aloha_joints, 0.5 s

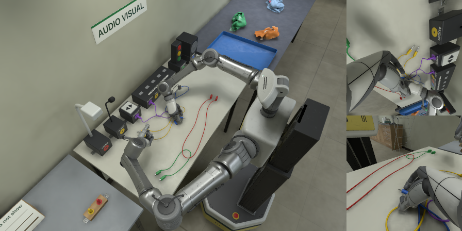R joints 94 26 -119 67 -16 76 96, 509 4 4, -44 -27 -86, -51 86 0, 11, tips 16 31 122, 18 70 124, 7 47 80, -11 43 71. L joints 42 90 -52 104 -43 50 -70, 564 273 156, 30 -95 -8, 3 -7 100, 11, tips 17 -31 122, 18 -71 123, 7 -47 80, -11 -44 71. Torso joints 558. Base. Camera 49 790 1206, 34 -51 -79, -83 -56 0
[0.733, 1.565, -0.916, 1.816, -0.750, 0.871, -1.214, 0.11, 0.017, -0.031, 0.122, 0.018, -0.071, 0.123, 0.007, -0.047, 0.080, -0.011, -0.044, 0.071, 1.638, 0.455, -2.081, 1.173, -0.282, 1.321, 1.671, 0.11, 0.016, 0.031, 0.122, 0.018, 0.070, 0.124, 0.007, 0.047, 0.080, -0.011, 0.043, 0.071, 0.558, 0.000, 0.000, 0.000]

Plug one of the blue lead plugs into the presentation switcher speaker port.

[0.732, 1.566, -0.915, 1.818, -0.750, 0.870, -1.214, 0.11, 0.017, -0.031, 0.122, 0.018, -0.069, 0.123, 0.007, -0.047, 0.080, -0.011, -0.044, 0.071, 1.636, 0.447, -2.081, 1.159, -0.279, 1.328, 1.669, 0.00, 0.018, 0.039, 0.122, 0.019, 0.062, 0.124, 0.007, 0.048, 0.080, -0.011, 0.043, 0.071, 0.558, 0.000, 0.000, 0.000]
